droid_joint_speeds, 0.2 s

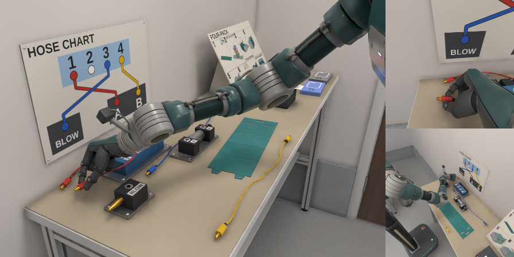R joints 40 13 -61 75 -2 -56 111, 660 55 43, 34 49 -80, 82 -57 0, 2, tips 14 35 125, 17 58 126, 7 46 62, -10 42 56, -22 42 51. Torso joints 819. Base. Camera 231 612 488, 26 -87 -43, -96 -29 0

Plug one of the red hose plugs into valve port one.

[0.00, 0.00, 0.00, 0.00, 0.00, 0.00, 0.00, 1.00, 0.000, 0.000, 0.000, 0.000, 0.000, 0.000, 0.000, 0.000, 0.000, 0.001, 0.010, -0.005, 0.000, 0.000, 0.000, 0.000, 0.000, 0.000, 0.00]
